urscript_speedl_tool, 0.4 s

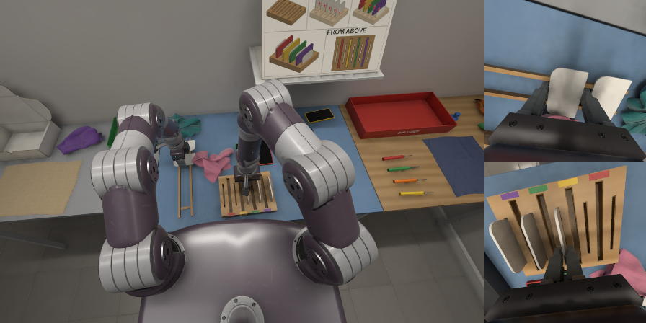R 17 806 356, 0 100 1, -99 0 -12, 12. L -270 849 494, 0 100 0, -15 0 99, 63. Base. Head -3 60. Camera 1668, 0 87 50, 100 0 0

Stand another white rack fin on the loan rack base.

speedl(in_tool([0.000, 0.000, 0.000, 0.00, 0.00, 0.00]), a=5) # right
rq_move(223) # right
speedl(in_tool([0.001, 0.000, 0.002, 0.00, 0.00, 0.00]), a=5) # left
rq_move(85) # left
set_base([0.000, 0.000, 0.000])
set_head([0.00, 0.00])
